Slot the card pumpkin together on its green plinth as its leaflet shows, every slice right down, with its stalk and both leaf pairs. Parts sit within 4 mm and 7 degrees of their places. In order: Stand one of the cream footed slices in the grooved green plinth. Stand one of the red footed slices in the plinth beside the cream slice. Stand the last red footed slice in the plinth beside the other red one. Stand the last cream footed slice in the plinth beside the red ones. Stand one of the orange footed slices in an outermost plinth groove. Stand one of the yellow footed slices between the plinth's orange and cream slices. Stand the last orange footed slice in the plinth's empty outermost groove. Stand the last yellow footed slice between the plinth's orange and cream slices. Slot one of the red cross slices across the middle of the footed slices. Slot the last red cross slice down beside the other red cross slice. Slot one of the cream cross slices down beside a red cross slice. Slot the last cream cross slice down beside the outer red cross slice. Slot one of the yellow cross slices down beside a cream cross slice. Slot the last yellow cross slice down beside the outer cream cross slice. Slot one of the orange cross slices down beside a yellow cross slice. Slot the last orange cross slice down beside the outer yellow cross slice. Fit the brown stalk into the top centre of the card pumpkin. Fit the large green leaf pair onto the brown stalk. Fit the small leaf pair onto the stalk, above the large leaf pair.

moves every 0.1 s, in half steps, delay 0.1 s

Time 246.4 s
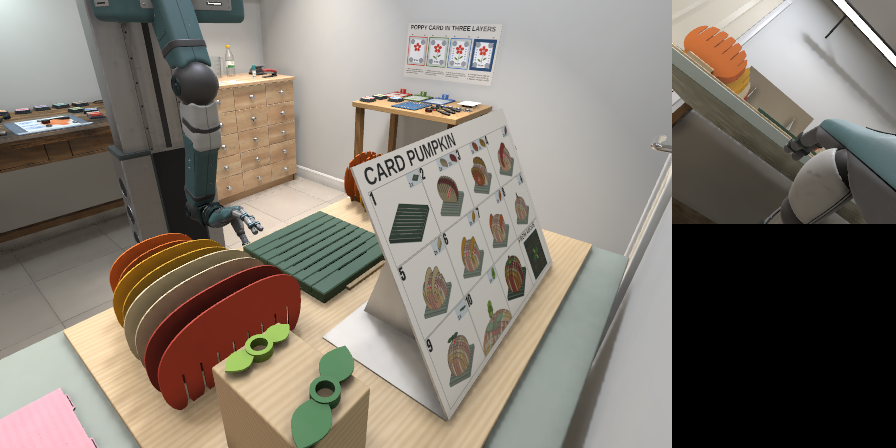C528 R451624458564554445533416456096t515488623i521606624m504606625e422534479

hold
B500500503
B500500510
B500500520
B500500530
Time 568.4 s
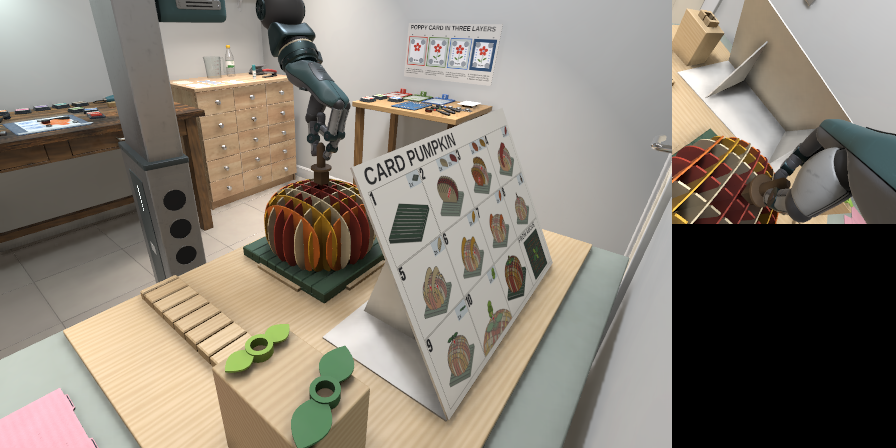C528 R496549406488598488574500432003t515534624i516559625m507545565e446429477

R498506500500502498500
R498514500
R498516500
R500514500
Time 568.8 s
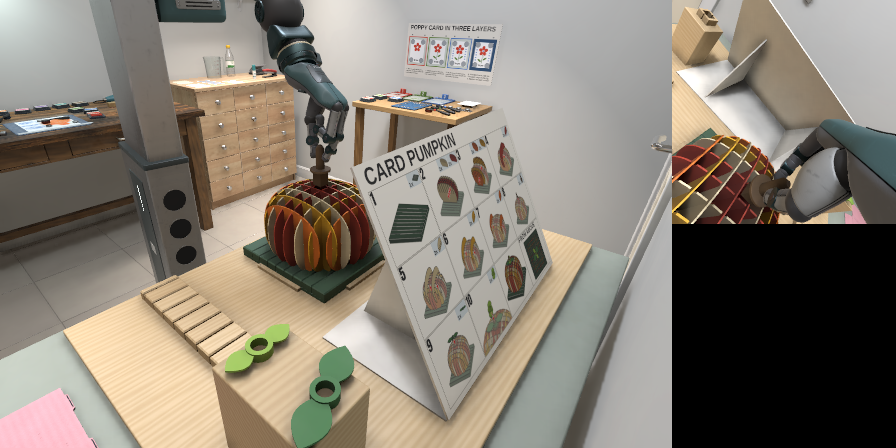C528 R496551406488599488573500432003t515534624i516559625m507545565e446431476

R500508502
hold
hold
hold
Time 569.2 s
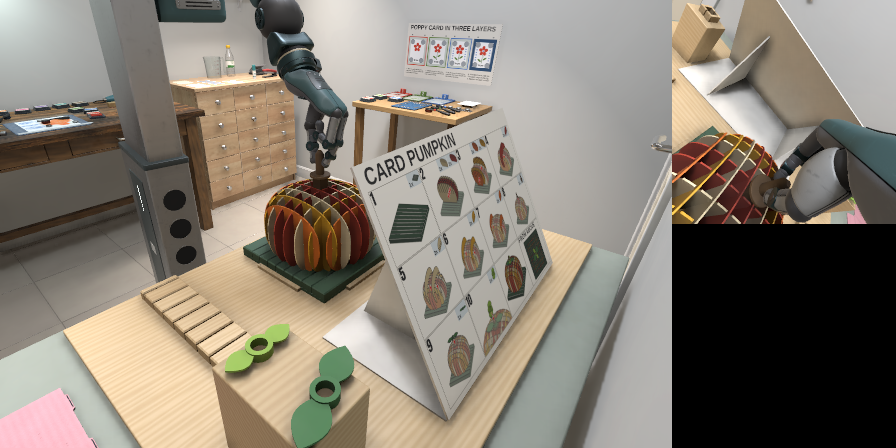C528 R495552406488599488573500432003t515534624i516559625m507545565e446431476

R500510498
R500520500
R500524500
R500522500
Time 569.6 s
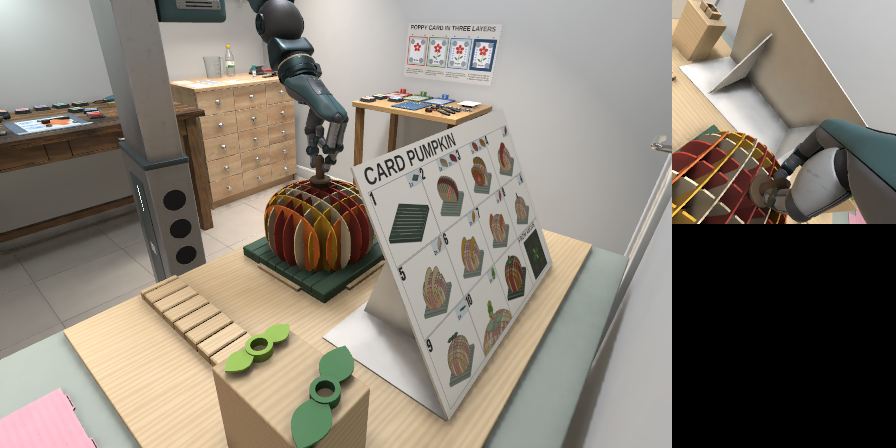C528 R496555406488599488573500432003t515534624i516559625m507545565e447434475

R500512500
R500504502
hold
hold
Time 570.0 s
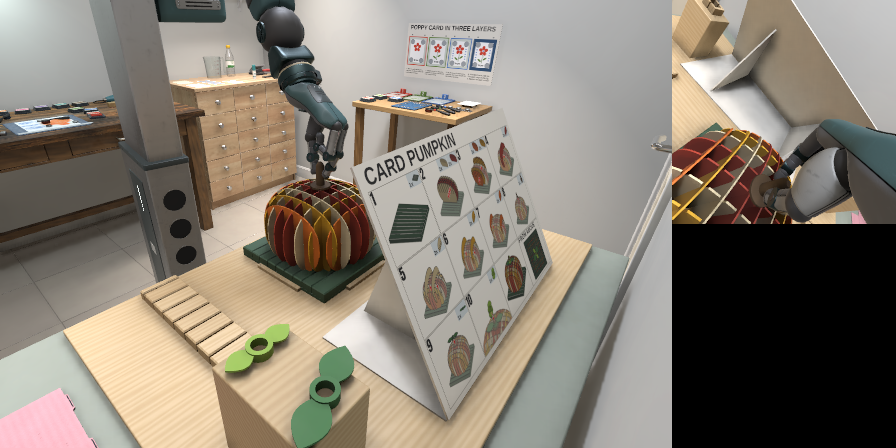C528 R496557406489599488573500432003t515534624i516559625m507545565e447436475

Rt500504499i501494498
Rt500501500i500498500
Rt500499500i500501500
Rt500497500i500503500
Rt500495500i499505500
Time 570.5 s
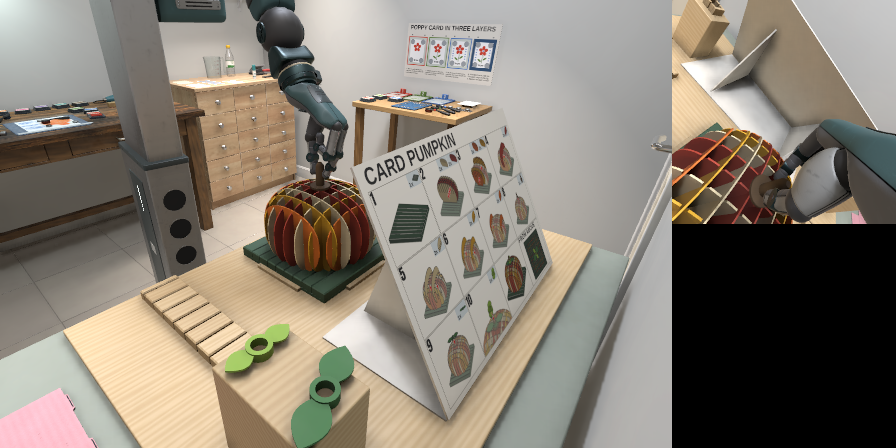C528 R496557406489599488573500432005t515532624i516560626m507545565e447436475

Rt500492500i499509500m500500502
Rt500495500i499507500m500499506
Ri500504500m499500505
Rm499501504
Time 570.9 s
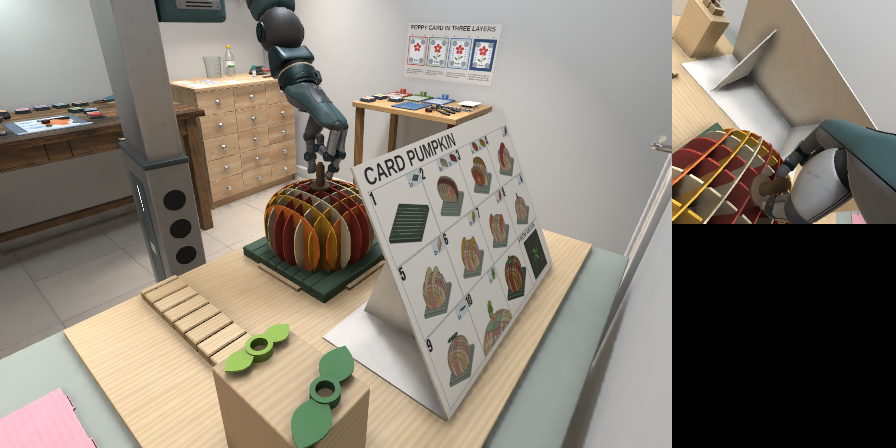C528 R496557406489599488573500432015t515526624i515568626m507544567e447436475

Rm500500502
R500498500m500500502
R500482500m500500502
R502466502m500500502
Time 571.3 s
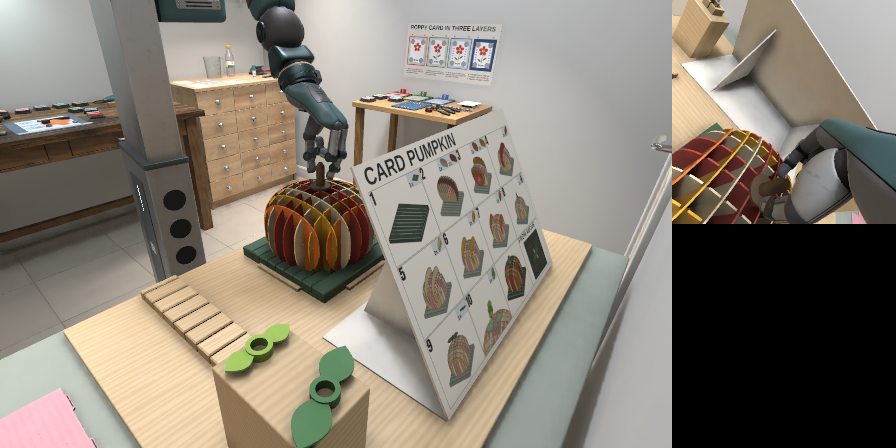C528 R496557406488599488573500432016t515525624i515569626m506544571e447436475

R508458517500500498500
R515458536503500496500t500499500i500501500
R528470562504498497500m500499501
R539486586507496495500t500498500i500501500
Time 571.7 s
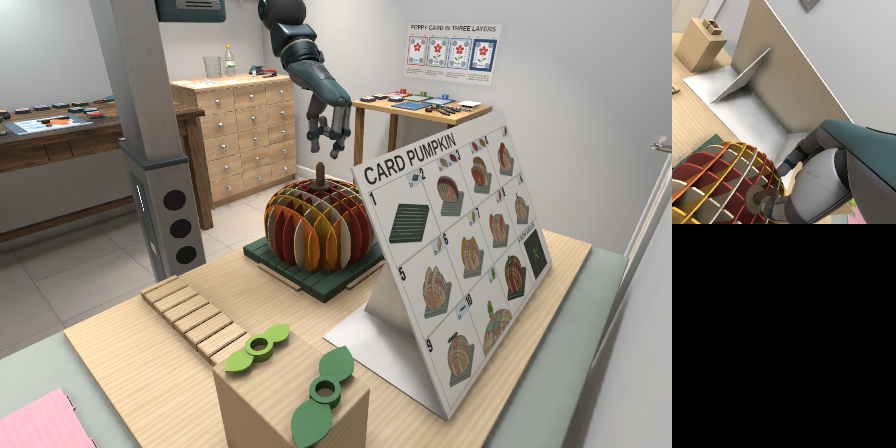C528 R499548414491599489573499432017t515525624i515570626m507544573e448425480

R546496597507496493500
R545496599507496493500t500498500i500501500m500500501
R545496601507494493500
R545494601507494495500t500498500i500502500
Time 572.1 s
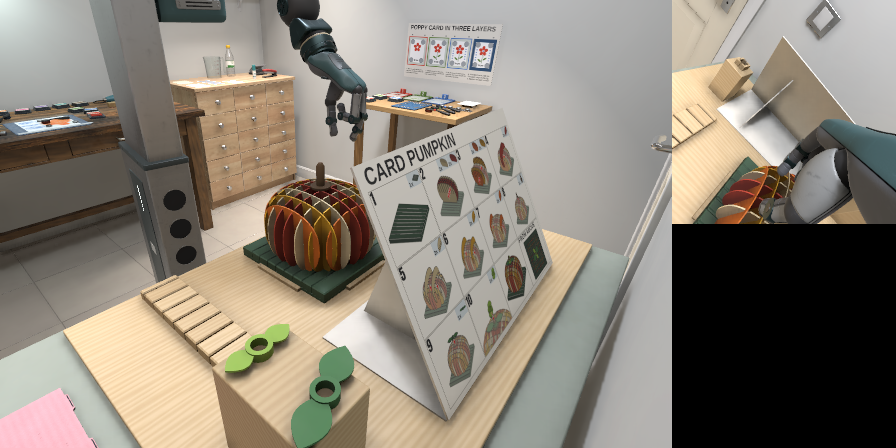C528 R508547435496600493576499435019t515523624i515571626m507544574e454419488

R546496597507494495500
R544496591507494495500
R537496574506494497500
R525496554504496497500
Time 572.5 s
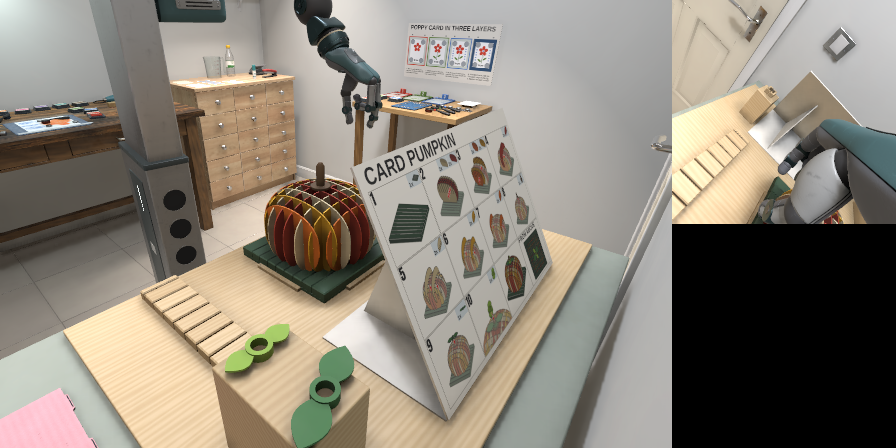C528 R516546452500600498578499438021t515521624i515572626m507544575e458416494

R514500530
hold
R502500502
hold
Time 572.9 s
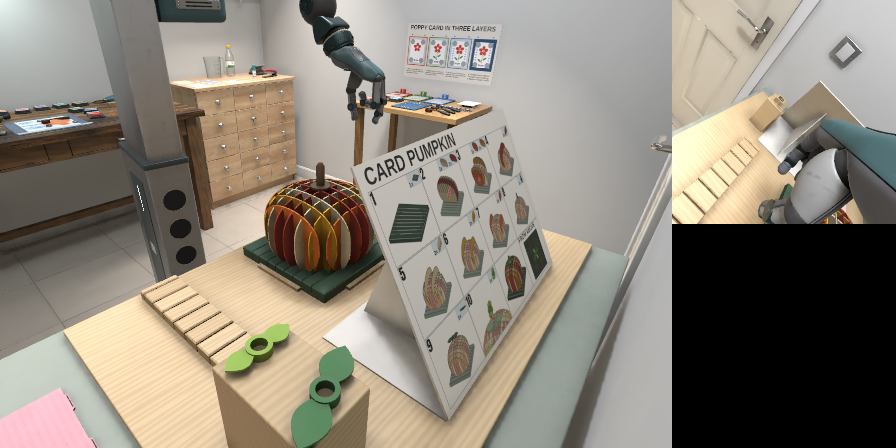C528 R518546458501600499579499439021t515521624i515572626m507544575e460415498

hold
B496500504
B489500512
B480500520
R498498500 B472499528
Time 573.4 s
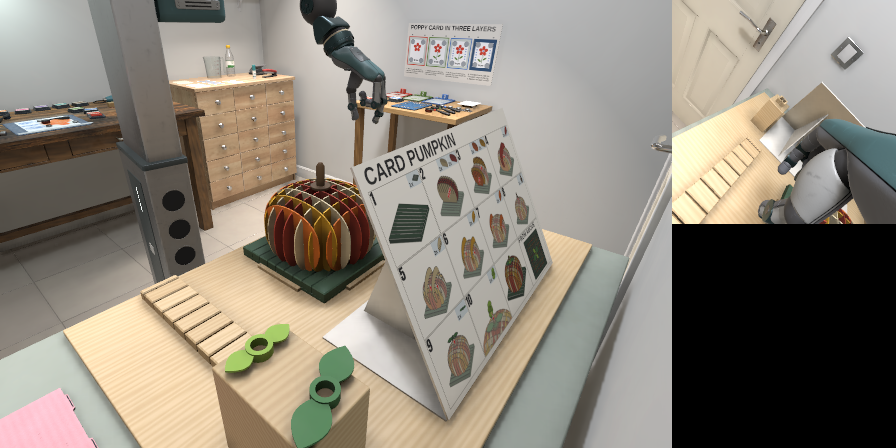C528 R518546459501600499581499441021t515521624i515572626m507544575e457415497

B465499535
B458499542
B451498548
B445497556
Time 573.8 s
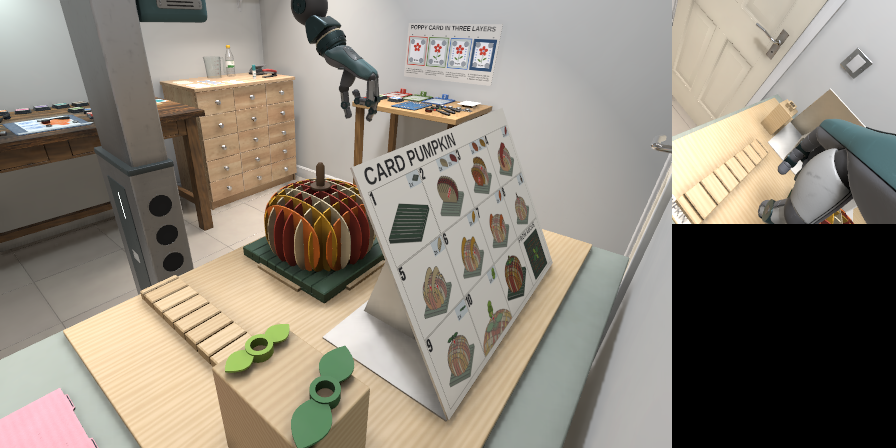C528 R514545463501600499586499449021t515521624i515572626m507544575e451415495

R498500500 B440497561
B436496565
B433496569
B431495570
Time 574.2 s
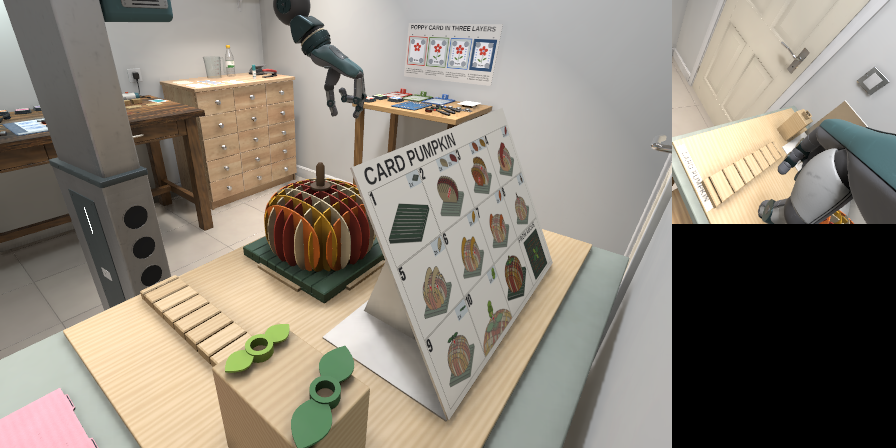C528 R506545469501600500594499466021t515521624i515572626m507544575e439415490

R500500500500500502500 B430495571
B429495572
R502500500500500500500 B429495571
B431495570
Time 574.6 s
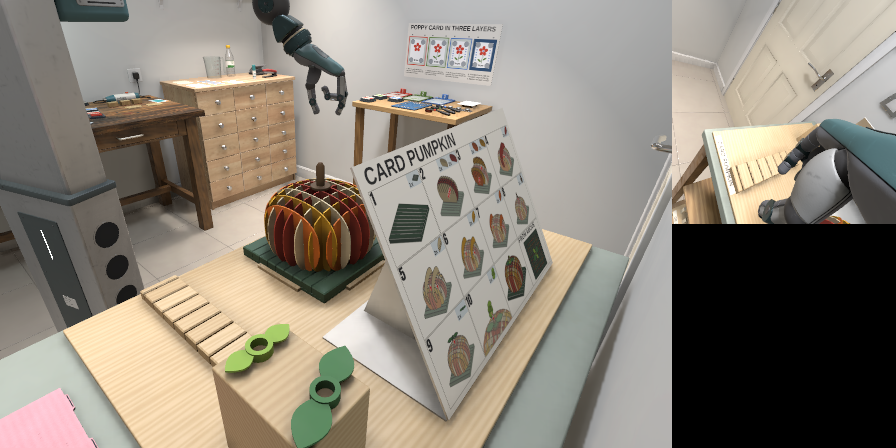C528 R495545475501600500599499490021t515521624i515572626m507544575e423415477

B434496567
B437496563
B441496560
B446497555
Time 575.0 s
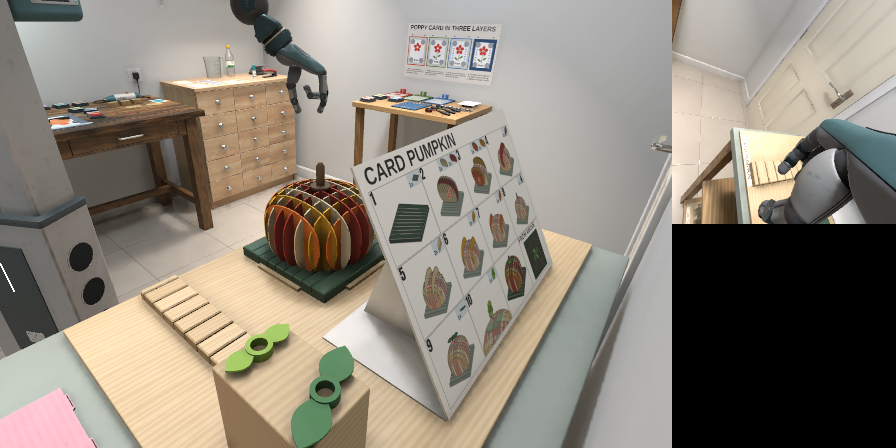C528 R485545477501600500600499508021t515521624i515572626m507544575e416415468

R502500500 B452497547
R502500500 B459498541
B466498534
B473499526
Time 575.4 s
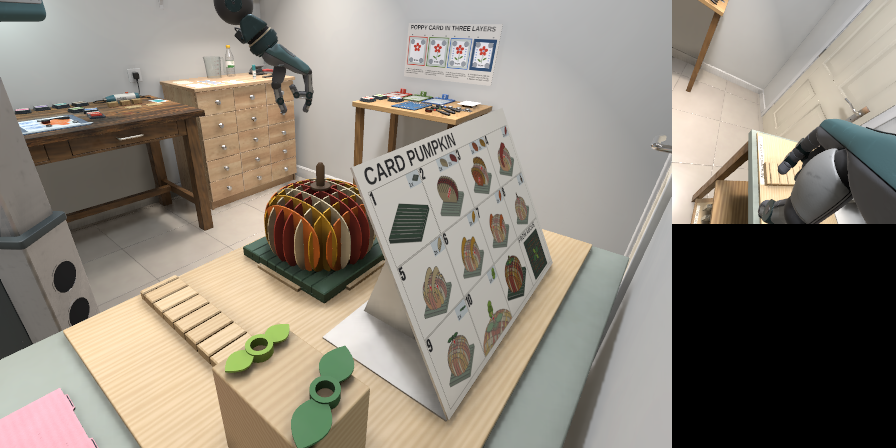C528 R478545478501600500597499523021t515521624i515572626m507544575e410415458

R500502502 B481499518
R500502498 B489499510
R502500500 B497499503
B500499496
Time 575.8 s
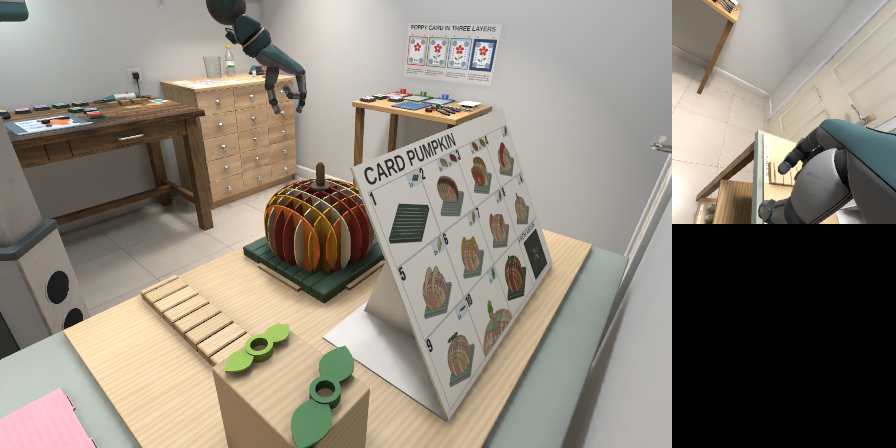C528 R475546476501600500596499528021t515521624i515572626m507544575e408415453

B501499489
B500499480
B500499471
R500500498 B500499463
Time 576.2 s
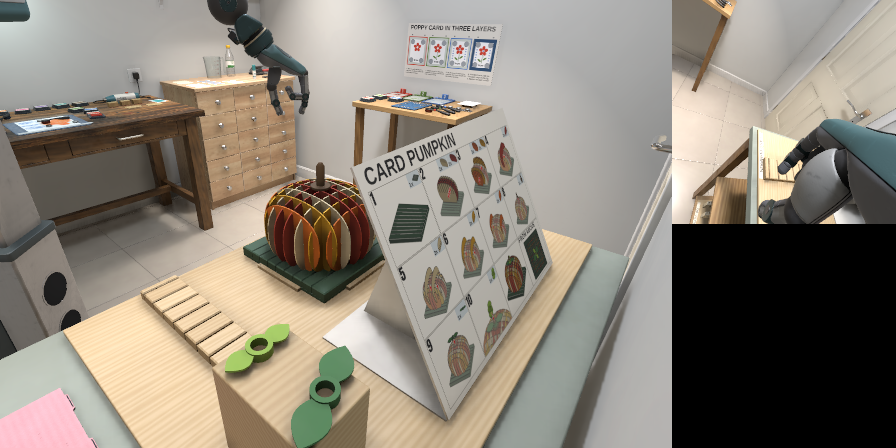C528 R477546472501600500597499525021t515521624i515572626m507544575e409415451

B500499455
B500499448
R500500498 B500499442
B500499436
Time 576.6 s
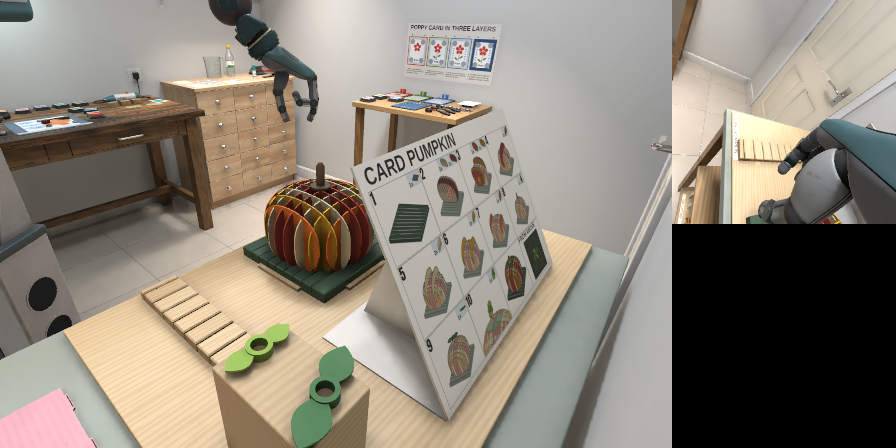C528 R484546450501600500600499510021t515521624i515572626m507544575e414415438

B500499431
B499499427
B499499423
R498500498 B499499419
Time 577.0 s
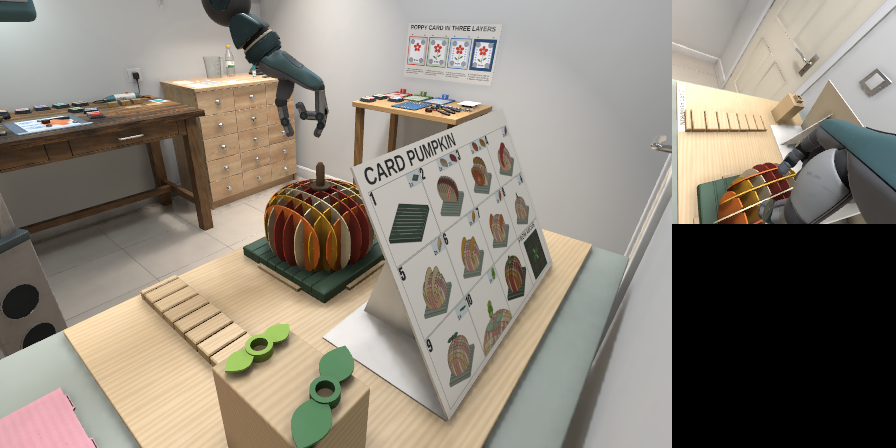C528 R487546423501600500600499491021t515521624i515572626m507544575e416415425

B500499418
B499499418
B499499418
B499499417
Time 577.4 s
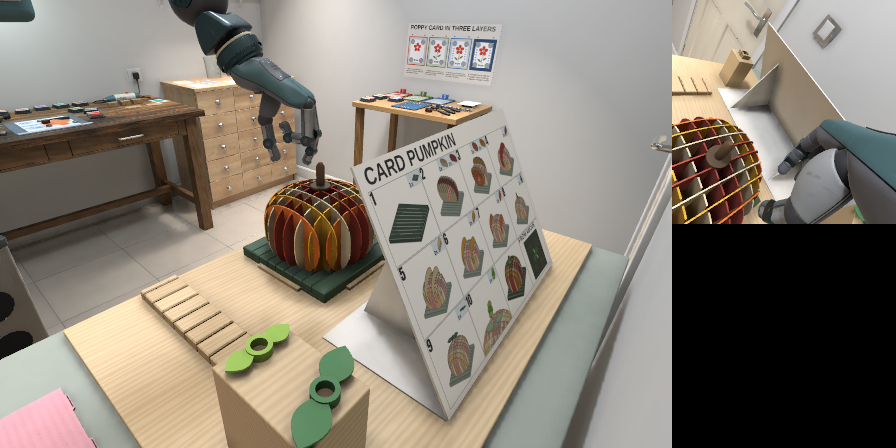C528 R483546382501600499593499465021t515521624i515572626m507544575e415415401

B499499418
B499499421
B499499424
B499499429
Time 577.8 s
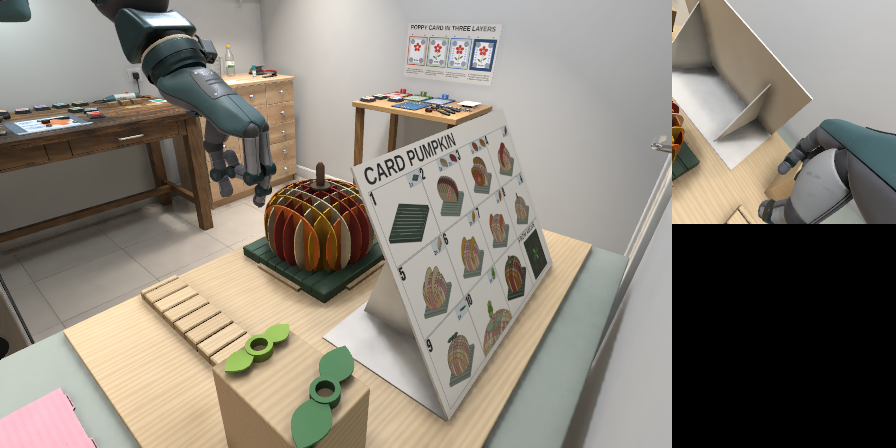C528 R470546347501600499582499443021t515521624i515572626m507544575e409415383

B499499433
B499498438
B499498444
B499498450
